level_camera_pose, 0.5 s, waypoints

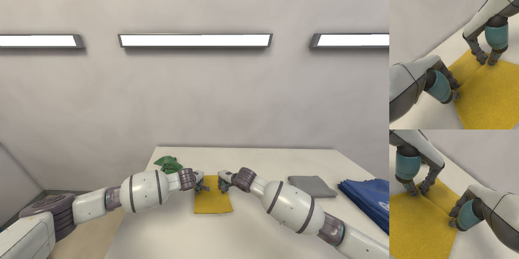R 165 699 502, -6 100 2, -23 -3 97, 6, tips 21 41 154, 30 66 156, 6 68 156. L 27 699 503, 7 100 2, -27 4 -96, 6, tips 21 -37 154, 30 -61 154, 6 -66 155. Base. Head 0 30. Camera 1525, 0 50 87, 100 0 0
R541675376494600502477497597006t500500500i500500500m500500500 L507675376507600502473504404006t500500500i500500500m500500500 B500500500 E500500

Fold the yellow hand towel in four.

R542676375494600501478497597000t505542482i499471487m501486493 L506676376507600502473503404000t505459484i498523488m501513493 E500501
